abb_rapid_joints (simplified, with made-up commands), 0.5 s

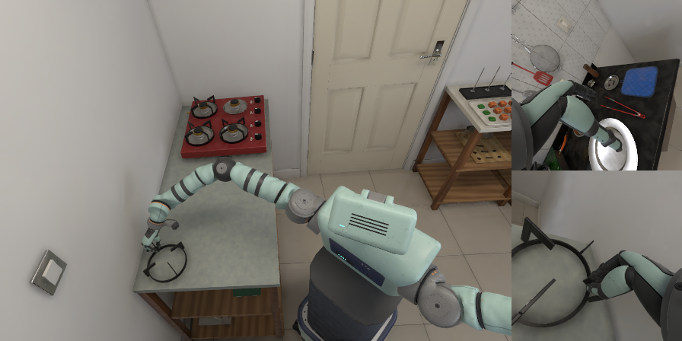R joints 98 99 -116 65 -45 39 132, 533 -633 63, 0 0 -100, 100 -2 0, 0, tips 13 33 104, 19 43 105, 6 43 105. L joints 62 134 -19 106 144 -94 59, 400 426 385, 0 0 -100, -97 -25 0, 81, tips 13 10 103, 18 -89 104, 3 -90 105. Torso joints 156. Base. Camera 587 135 1118, -43 -53 -73, -70 70 -9
T_ROB_R: MoveAbsJ [97.5,98.7,-115.8,65.4,-44.8,39.3,131.7], v10, fine, tool0;
T_ROB_R: g_MoveTo 0.0;
T_ROB_R: Set_thumb [13.0,32.7,103.9];
T_ROB_R: Set_index [18.9,43.0,105.5];
T_ROB_R: Set_middle [6.4,43.0,104.8];
T_ROB_L: MoveAbsJ [62.2,133.6,-19.3,106.4,143.9,-93.6,59.1], v10, fine, tool0;
T_ROB_L: g_MoveTo 80.6;
T_ROB_L: Set_thumb [12.7,10.3,103.3];
T_ROB_L: Set_index [17.8,-89.0,104.3];
T_ROB_L: Set_middle [3.5,-89.5,105.2];
Set_torso [156.0];
Set_base [0.0,0.0,0.0];

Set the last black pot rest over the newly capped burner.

T_ROB_R: MoveAbsJ [102.1,100.6,-116.0,66.0,-51.1,43.2,134.5], v50, fine, tool0;
T_ROB_R: g_MoveTo 0.5;
T_ROB_R: Set_thumb [20.1,72.9,73.2];
T_ROB_R: Set_index [11.9,19.0,91.5];
T_ROB_R: Set_middle [2.9,22.4,89.2];
T_ROB_L: MoveAbsJ [62.4,133.7,-19.5,106.4,144.0,-93.6,59.0], v10, fine, tool0;
Set_base [0.1,0.1,0.0];
